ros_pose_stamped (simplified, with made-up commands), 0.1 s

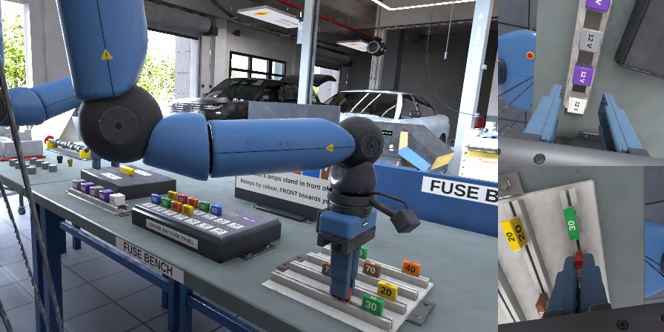R 384 -412 901, 0 0 -100, -100 -3 0, 8. L 365 305 984, 0 0 -100, 100 3 0, 44. Base. Camera -115 -655 1176, 73 66 -18, 68 -73 5
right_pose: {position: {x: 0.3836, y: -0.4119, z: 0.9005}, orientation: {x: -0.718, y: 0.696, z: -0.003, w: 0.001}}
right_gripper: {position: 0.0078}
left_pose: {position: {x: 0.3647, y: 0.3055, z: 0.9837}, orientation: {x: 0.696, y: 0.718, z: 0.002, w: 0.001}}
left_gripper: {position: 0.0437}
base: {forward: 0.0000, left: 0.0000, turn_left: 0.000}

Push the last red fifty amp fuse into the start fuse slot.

right_pose: {position: {x: 0.3836, y: -0.4118, z: 0.9040}, orientation: {x: -0.718, y: 0.696, z: -0.002, w: 0.001}}
right_gripper: {position: 0.0000}
left_pose: {position: {x: 0.3646, y: 0.3054, z: 0.9839}, orientation: {x: 0.696, y: 0.718, z: 0.002, w: 0.001}}
base: {forward: 0.0000, left: 0.0001, turn_left: 0.000}
